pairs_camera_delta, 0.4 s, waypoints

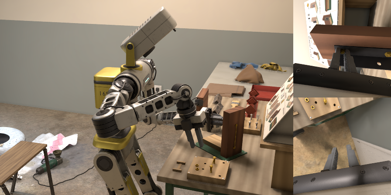R 187 173 1348, 30 92 25, 85 -14 -51, 24. L 376 115 1718, 86 8 -50, 18 88 45, 12. Base. Camera 1667, 0 -94 -33

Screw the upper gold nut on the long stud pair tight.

R: position x=+0 y=+0 z=+0 | L: position x=+1 y=+0 z=+0 rotation rx=+7.4 ry=+3.6 rz=-9.8 grip=+10 | base forward=+0 left=+0 turn_left=+0.0
